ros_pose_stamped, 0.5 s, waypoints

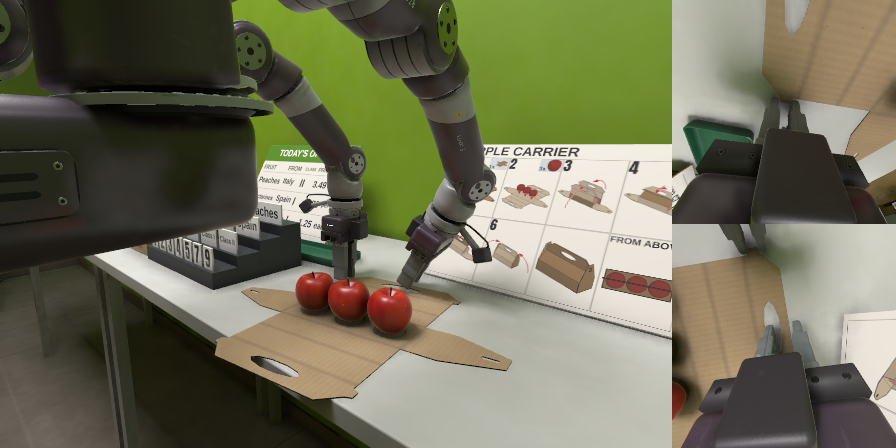R 595 -78 23, 8 50 -86, 99 3 10, 25. L 568 57 12, 0 2 -100, -100 -3 0, 16. Base. Camera -85 -437 277, 77 61 -20, 62 -79 -1
right_pose: {position: {x: 0.5950, y: -0.0778, z: 0.0226}, orientation: {x: -0.663, y: -0.701, z: -0.216, w: 0.150}}
right_gripper: {position: 0.0250}
left_pose: {position: {x: 0.5677, y: 0.0571, z: 0.0123}, orientation: {x: -0.716, y: 0.698, z: 0.007, w: 0.008}}
left_gripper: {position: 0.0157}
base: {forward: 0.0000, left: 0.0000, turn_left: 0.000}

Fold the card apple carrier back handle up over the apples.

right_pose: {position: {x: 0.5955, y: -0.0781, z: 0.0226}, orientation: {x: -0.663, y: -0.701, z: -0.216, w: 0.150}}
left_pose: {position: {x: 0.5683, y: 0.0572, z: 0.0109}, orientation: {x: -0.718, y: 0.696, z: 0.008, w: 0.012}}
left_gripper: {position: 0.0098}
base: {forward: -0.0001, left: -0.0001, turn_left: 0.000}
